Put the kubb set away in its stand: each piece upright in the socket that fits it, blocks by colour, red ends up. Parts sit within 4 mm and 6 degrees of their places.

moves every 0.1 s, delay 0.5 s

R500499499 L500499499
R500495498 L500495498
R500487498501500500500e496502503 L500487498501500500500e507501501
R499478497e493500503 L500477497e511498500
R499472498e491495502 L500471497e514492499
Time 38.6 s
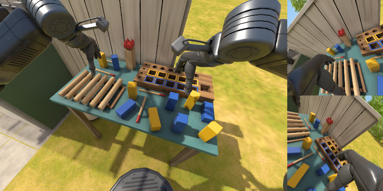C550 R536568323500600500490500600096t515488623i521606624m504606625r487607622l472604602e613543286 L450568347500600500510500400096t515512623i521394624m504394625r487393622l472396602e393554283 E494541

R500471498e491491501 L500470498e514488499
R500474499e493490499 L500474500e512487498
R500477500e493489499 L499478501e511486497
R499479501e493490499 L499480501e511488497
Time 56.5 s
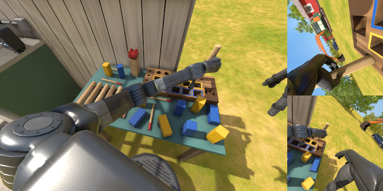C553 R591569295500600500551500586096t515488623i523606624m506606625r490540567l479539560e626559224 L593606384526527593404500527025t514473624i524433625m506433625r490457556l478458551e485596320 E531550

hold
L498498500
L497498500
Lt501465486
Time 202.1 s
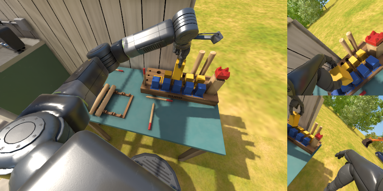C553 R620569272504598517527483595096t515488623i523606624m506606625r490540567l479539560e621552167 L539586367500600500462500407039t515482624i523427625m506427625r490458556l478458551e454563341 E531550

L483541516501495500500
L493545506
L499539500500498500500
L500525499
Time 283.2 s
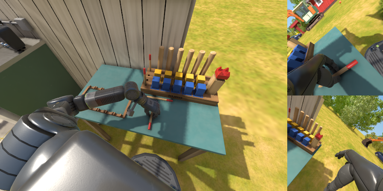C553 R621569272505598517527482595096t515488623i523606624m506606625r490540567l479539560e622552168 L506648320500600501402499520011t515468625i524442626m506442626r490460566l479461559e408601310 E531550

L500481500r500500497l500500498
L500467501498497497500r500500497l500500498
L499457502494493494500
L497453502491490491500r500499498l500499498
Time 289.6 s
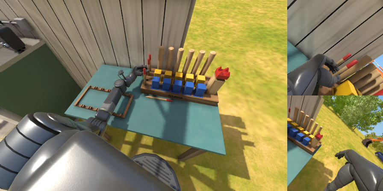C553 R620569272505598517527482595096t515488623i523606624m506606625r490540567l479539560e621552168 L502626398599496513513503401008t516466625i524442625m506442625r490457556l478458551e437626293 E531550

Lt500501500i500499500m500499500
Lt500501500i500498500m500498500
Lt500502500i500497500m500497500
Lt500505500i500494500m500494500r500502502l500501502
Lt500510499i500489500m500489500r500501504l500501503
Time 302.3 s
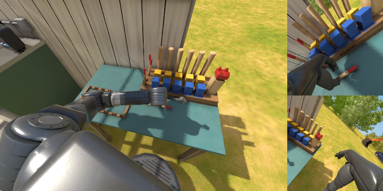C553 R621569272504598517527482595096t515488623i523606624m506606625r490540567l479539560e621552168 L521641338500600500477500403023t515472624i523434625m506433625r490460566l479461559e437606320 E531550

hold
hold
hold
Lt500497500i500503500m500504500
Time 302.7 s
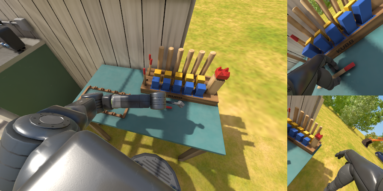C553 R620569272505598517527482595096t515488623i523606624m506606625r490540567l479539560e621552168 L521648338500600500477500403024t515473624i523434625m506434625r490460566l479461560e436608318 E531550

L499501501t500495500i500505500m500505500
Lm500505500
L499501501t500495500i500505500m500505500
Lt500495500i500505500m500505500
Lt500495500i500505500m500506500
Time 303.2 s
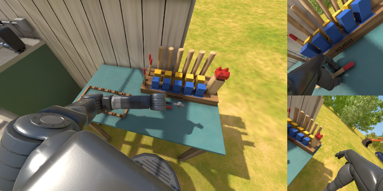C553 R620569272505598517527482595096t515488623i523606624m506606625r490540567l479539560e621552168 L521648338500600500477500403024t515473624i523434625m506434625r490460566l479461560e436608318 E531550

L499501501t501494500i500505500m500506500
Lt501493500i500505500m500506500
Lt501497499i500503500m500502499
Lt501492498i500502499m500503498r500500499l500500499
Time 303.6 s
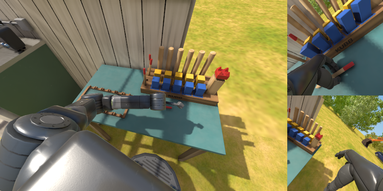C553 R620569272505598517527482595096t515488623i523606624m506606625r490540567l479539560e621552168 L521648338500600500477500403014t514470625i523440625m506441626r490460566l479461560e436608318 E531550

Lt501487496i499504498m499505497r500500497l500500497
Lt501484495i499505498m499506497l501500497
Li499505498r500500497
Li499506498m500507497r500500497l501499497
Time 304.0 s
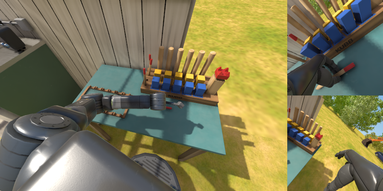C553 R620569272505598517527482595096t515488623i523606624m506606625r490540567l479539560e621552168 L521648338500600500477500403010t515469626i524444626m507444626r490460566l479461560e436608318 E531550

hold
Lr500500497
Lr500500497l500500498
hold
Lr500499497l500499498
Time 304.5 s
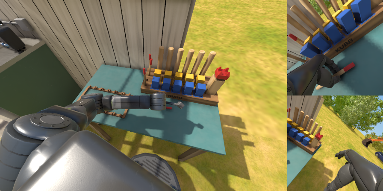C553 R620569272505598517527482595096t515488623i523606624m506606625r490540567l479539560e621552168 L521648338500600500477500403008t515468625i524444626m506444626r490460563l479461557e436608318 E531550

hold
hold
Lt502485496r500499499l500499499
L499498501
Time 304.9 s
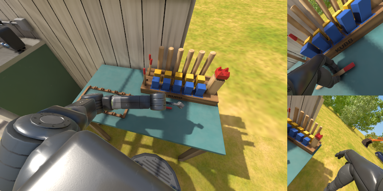C553 R620569272505598517527482595096t515488623i523606624m506606625r490540567l479539560e621552168 L521648338500600500477500403008t515468625i524444626m507444626r490460559l479460553e436608318 E531550

L499486501
L499471501499500498500r499499499
L498456501499500493500
L496448502498499488500e487485509
L494444505497499484500e480483508
L492444510497499481500e475482506
L489446515497498480500e471482503
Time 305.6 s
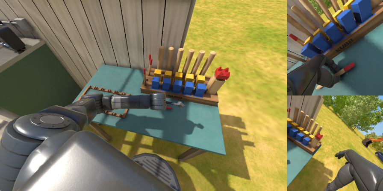C553 R620569272505598517527482595096t515488623i523606624m506606625r490540567l479539560e621552168 L521645338500600500477500403008t515467625i524444626m507444626r490458557l478458551e436607319 E531550

L487447520497498480500
L486448523497498481500
L486450525497498481500
L485450527497498480500
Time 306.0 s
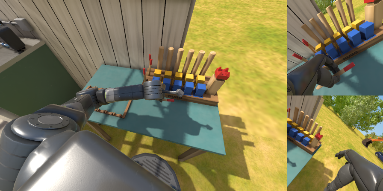C553 R621569272504598517527482595096t515488623i523606624m506606625r490540567l479539560e621552168 L520624339518598497478501402008t515467625i524444626m507444626r490458556l478458551e429601322 E531550

L485453527497499480500
L484455529497499480500
L483459532497498480500
L481466537497498480500
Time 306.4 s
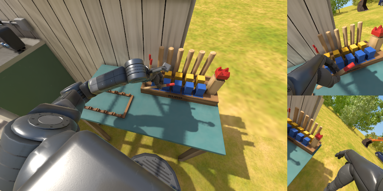C553 R621569272505598517527482595096t515488623i523606624m506606625r490540567l479539560e622552168 L517602347545589494481503402008t515467625i524444626m507444626r490458556l478458551e417593322 E531550

L480475541497498480500
L478487545497498480500
L479501543498498480500e494511487
L483517536498498480500
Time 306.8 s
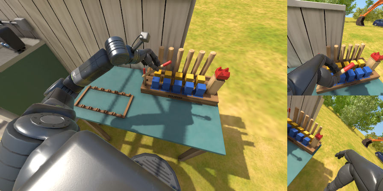C553 R621569272505598517527482595096t515488623i523606624m506606625r490540567l479539560e622552168 L511582358568573491484503401008t515467625i524444626m507444626r490458556l478458551e407587319 E531550

L487531527497498480500
L492544516497498480500
L495553509497497480500
L498558503497497481500
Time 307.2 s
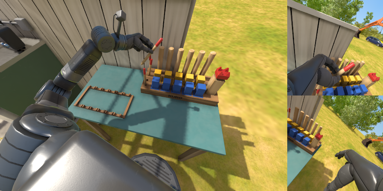C553 R621569272505598517527482595096t515488623i523606624m506606625r490540567l479539560e622552168 L504573375586550490487503401008t515467625i524444626m507444626r490458556l478458551e403589315 E531550

L499556500498498483500
L501548499499499487500
L501537499499499492500
L501519500
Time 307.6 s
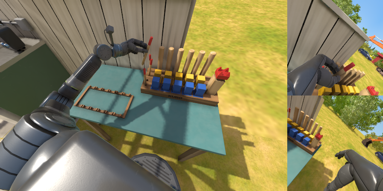C553 R621569272505598517527482595096t515488623i523606624m506606625r490540567l479539560e622552167 L500586385597524491490502400008t515467625i524444626m507444626r490458556l478458551e406604305 E531550

L500506500
hold
hold
hold
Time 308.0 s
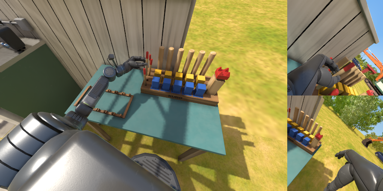C553 R621569272505598517527482595096t515488623i523606624m506606625r490540567l479539560e622552168 L499606386600501493493500400008t515467625i524444626m507444626r490458556l478458551e420620293 E531550

L500502501
L500505502
L500507502t502486496i498507497r500499500
L500508501
L500509500
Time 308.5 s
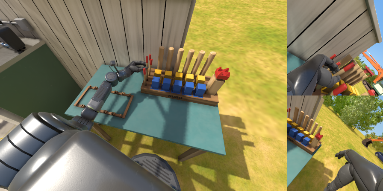C553 R621569272505598517527482595096t515488623i523606624m506606625r490540567l479539560e622552168 L499610386600500494494500400008t515467625i524444626m507444626r490458556l478458551e421621293 E531550

L500510500
L499511500500500501500
L499511500500500502500
L498511500500500503500
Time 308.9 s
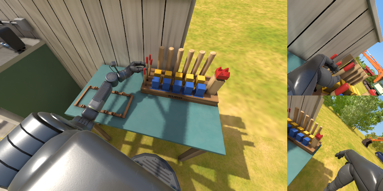C553 R621569272505598517527482595096t515488623i523606624m506606625r490540567l479539560e622552168 L499612386600500494494500400008t515467625i524444626m507444626r490457556l478458551e423622292 E531550

L498511500499500503500
L498510500
L499508500
L499507500
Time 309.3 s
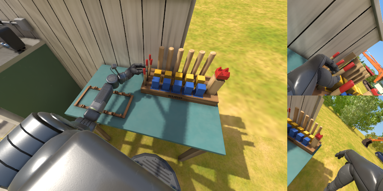C553 R621569272505598517527482595096t515488623i523606624m506606625r490540567l479539560e622552168 L499616386600501494494500400008t515467625i524444625m507444626r490457556l478458551e425623292 E531550

L499505501
L500503501501500498500
L500501500501500495500
hold
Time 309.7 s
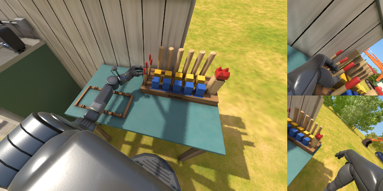C553 R621569272505598517527482595096t515488623i523606624m506606625r490540567l479539560e622552168 L499621386600504494494499400008t515467625i524444625m507444626r490457556l478458551e425623291 E531550

L499500500500500498500
hold
hold
L500500500t501489497i499505498m499506497
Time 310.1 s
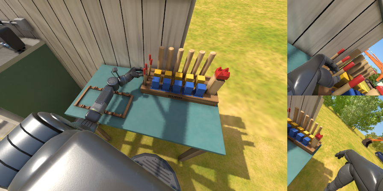C553 R621569272505598517527482595096t515488623i523606624m506606625r490540567l479539560e622552168 L499623386600502494494500400008t515467625i524444625m507444626r490457556l478458551e428625290 E531550

Lt500496499i500502499m500502499
Lt500501500i500499500m500499500
Lt500501500i500499500m500499500
Lt500502500i500498500m500498500
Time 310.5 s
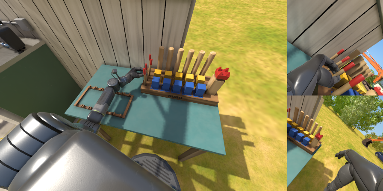C553 R621569272505598517527482595096t515488623i523606624m506606625r490540567l479539560e622552168 L498623386600499494494500400008t515468625i524444625m507444626r490457556l478458551e429625290 E531550

Lt500502500i500498500m500498500
Lt500505500i500494500m500493500r500501501l500501501
Lt500504499i500493500m500492499r500500503l500500503
Lt500502499i500494500r500501504l501502505
Lt500499499m499497499r500501503l500501503
L499499501t500499500r500503504l501503504
L493497501r500502504
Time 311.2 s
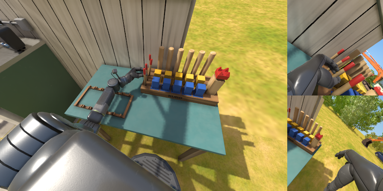C553 R621569272505598517527482595096t515488623i523606624m506606625r490540567l479539560e622552168 L498623386600499494494500400016t515471625i524440625m507440626r490457556l478458551e429625290 E531550

L486493501l501501503
L477489501r500500502
L472487502r500500502
L479491502l500499501
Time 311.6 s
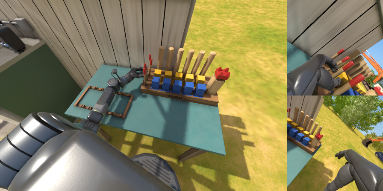C553 R621569272505598517527482595096t515488623i523606624m506606625r490540567l479539560e622552168 L498623386600499494494500400023t515473624i524435625m506434625r490459561l478460556e429625290 E531550

hold
hold
hold
hold
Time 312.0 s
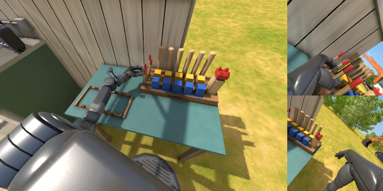C553 R621569272505598517527482595096t515488623i523606624m506606625r490540567l479539560e622552168 L490619387600499494494500400023t515473624i524434625m506434625r490460565l479461559e424623290 E531550

L500487500500500501500t500503500i500497500m500497500
L499475500499499502500
L499473500497498507500t500502500
L500481500495496512500e457471509
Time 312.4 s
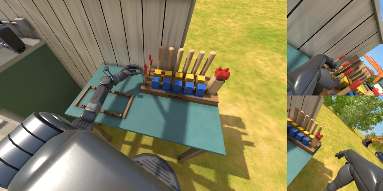C553 R621569272505598517527482595096t515488623i523606624m506606625r490540567l479539560e622552168 L488618387600499494494500400023t515473624i524434625m506434625r490460566l478461560e423623290 E531550

L500485499494494515500e450460514
L501488499494493516500
L501488498494494516500
L502488498493494516500
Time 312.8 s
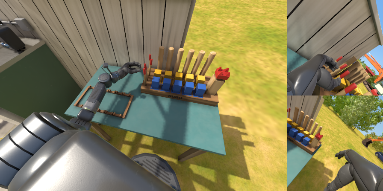C553 R621569272505598517527482595096t515488623i523606624m506606625r490540567l479539560e622552168 L488611387600503495495498400029t515475624i524432625m506431625r490460566l478461560e416619291 E531550

L502489499493493516500
L502489501493492517500
L502489501494493517500
L503489501494493517500
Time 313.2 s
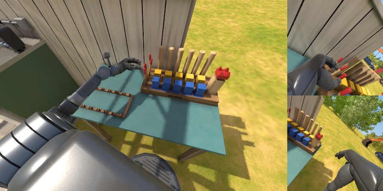C553 R621568272505598517527482595096t515488623i523606624m506606625r490540567l479539560e622552168 L488607387597526502505490401029t515475624i524431625m506431625r490460566l478461560e398601298 E531550

L503490500494493517500
L504490500493493516500
L506491500493493516500
L507492500493494517500
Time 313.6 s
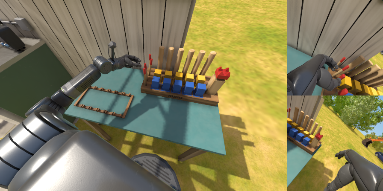C553 R621568272505598517527482595096t515488623i523606624m506606625r490540567l479539560e622552168 L489603386587548508518484403029t515475624i524431625m506431625r490460566l478461560e398596304 E531550

L508492499494494517500
L508492499494493517500
L509492499493493517500
L509492500493494517500
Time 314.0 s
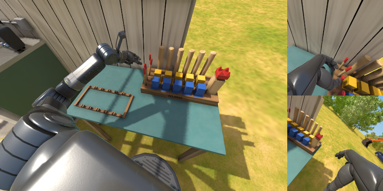C553 R621568272505598517527482595096t515488623i523606624m506606625r490540567l479539560e622552168 L490600387573568511532481407029t515475624i524431625m506431625r490460566l478461560e404592313 E531550

L508493500493494517500
L508493499493493517500
L508493499494493516500
L508493499494494516500e530478517
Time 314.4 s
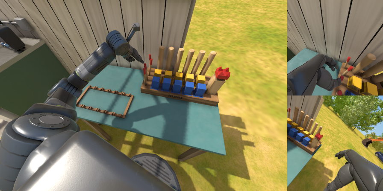C553 R620569272505598517527482595096t515488623i523606624m506606625r490540567l479539560e622552168 L493597386553584510545482413029t515475624i524431625m506431625r490460566l478461560e417589324 E531550

L508494499494495515500e518463517
L506495500495495513500e510454516
L503501500496496510500e507465511
L502507500497497507500e507481506
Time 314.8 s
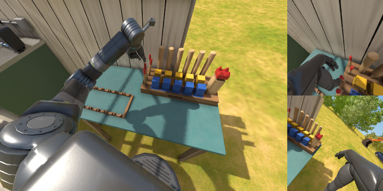C553 R620569272505598517527482595096t515488623i523606624m506606625r490540567l479539560e621552167 L495595386531595506557486419029t515475624i524431625m506431625r490460566l478461560e432584333 E531550

hold
L500502500
L499500499500500500500
hold
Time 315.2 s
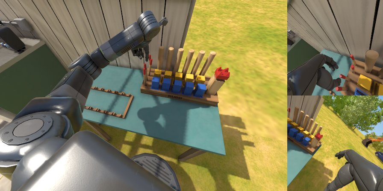C553 R620569272505598517527483595096t515488623i523606624m506606625r490540567l479539560e621552167 L497594386513599500564492424029t515475624i524431625m506431625r490460566l478461560e437569339 E531550

hold
hold
hold
hold
L499499499
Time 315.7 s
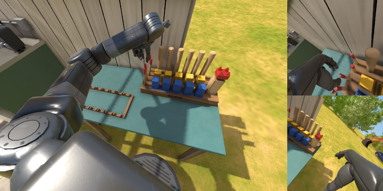C553 R620569272505598517527482595096t515488623i523606624m506606625r490540567l479539560e621552167 L498596386509600499566493425029t515475624i524431625m506431625r490460566l478461560e439567339 E531550

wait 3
L500509499e498498500
L501518499500500501500e497497500
L501521499e497496500
L501518499e497496500
L500515499e498499500
L500512499
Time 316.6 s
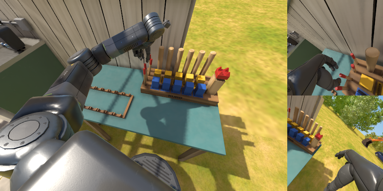C553 R620569272505598517527482595096t515488623i523606624m506606625r490540567l479539560e621552167 L498597385509600499566493425029t515475624i524431625m506431625r490460566l478461560e438567339 E531550

L500507499
hold
L499499500
hold
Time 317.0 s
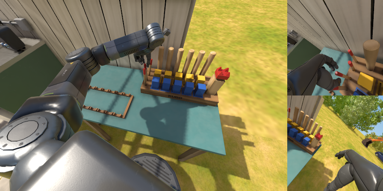C553 R620569272505598517527483595096t515488623i523606624m506606625r490540567l479539560e621552167 L498605385508600499566494425029t515475624i524431625m506431625r490460566l478461560e437566339 E531550

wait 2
Lt500496500i500503500m500502500
Lt500494500i500505500m500504500
Li500505500m500504500
Lt500495500i500505500m500504500
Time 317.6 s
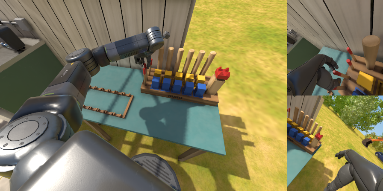C553 R620569272505598517527482595096t515488623i523606624m506606625r490540567l479539560e621552167 L498607385508600499566494425029t515475624i524432625m506431625r490460566l478461560e437567339 E531550

Lt500496500i500505500m500504500
Lt500496500i500505500m500504500
Lt500496500i500506500m500504500
Lt500496500i500506500m500504500
Lt500495500i500506500m500504500
Lt500500499i500501499m500505500
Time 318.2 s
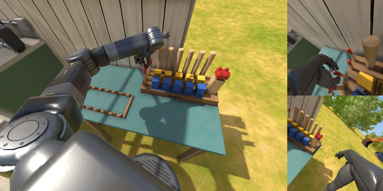C553 R620569272505598517527482595096t515488623i523606624m506606625r490540567l479539560e621552167 L498607385508600499566494425017t515468624i524438626m506436625r490460566l478461560e437567339 E531550

Lt500501499m500505500
Lt501494498i499504498m500501499
Lt501488497i499506499m500500499r500499498l500500498
Lr500500497l501500497
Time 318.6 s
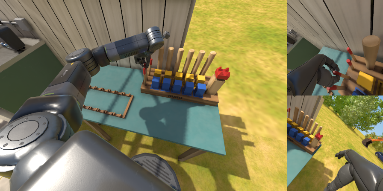C553 R620569272505598517527482595096t515488623i523606624m506606625r490540567l479539560e621552167 L498607385508600499566494425007t515465625i524444626m506441625r490460566l478461560e437567339 E531550

L500498499500499500500i498506499m500503499r500500497
L505494498499492502500t502492498i498507498m500505498r500500497l501499497
L510490498498486504500r500500497e527487506
L510493498498486504500t502491498l500500498e526486505
